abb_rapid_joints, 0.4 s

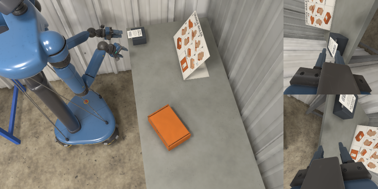R joints -32 -3 113 -17 -76 -63, 496 -29 920, 61 4 -79, 79 6 62, 52. L joints 4 -9 96 58 -30 -152, 570 155 902, 88 -36 -31, -29 11 -95, 31. Torso joints 725. Base. Camera 90 -1127 2404, 20 43 -88, 85 -52 -6
T_ROB_R: MoveAbsJ [-32.1,-3.1,112.6,-17.4,-75.5,-62.9], vmax, fine, tool0;
T_ROB_R: g_MoveTo 52.3;
T_ROB_L: MoveAbsJ [3.6,-9.1,96.0,57.9,-29.5,-152.4], vmax, fine, tool0;
T_ROB_L: g_MoveTo 31.0;
Set_torso [725.2];
Set_base [0.0,0.0,0.0];

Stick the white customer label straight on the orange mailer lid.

T_ROB_R: MoveAbsJ [-31.9,-3.3,112.9,-17.2,-75.4,-63.1], vmax, fine, tool0;
T_ROB_L: MoveAbsJ [3.2,-9.2,96.2,57.4,-29.2,-151.9], vmax, fine, tool0;
Set_base [3.8,28.9,0.2];
